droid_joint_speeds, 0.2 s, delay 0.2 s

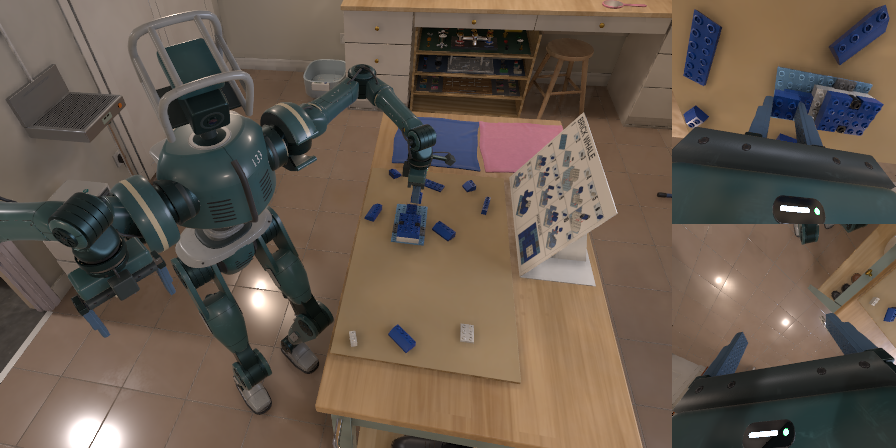R joints -5 127 34 101 -47 104 -150, 339 -340 378, 0 0 -100, 0 100 0, 110. L joints 79 104 -85 119 -91 84 48, 288 475 75, 0 0 -100, 54 -84 -1, 31. Torso joints 391. Base. Camera 913 -364 1008, -54 45 -71, 68 74 -5

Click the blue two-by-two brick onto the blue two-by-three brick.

[0.00, 0.00, 0.00, 0.00, 0.00, 0.00, 0.00, 0.00, 0.00, 0.01, 0.00, 0.00, 0.00, 0.00, -0.01, 1.00, 0.000, 0.000, 0.000, 0.00]
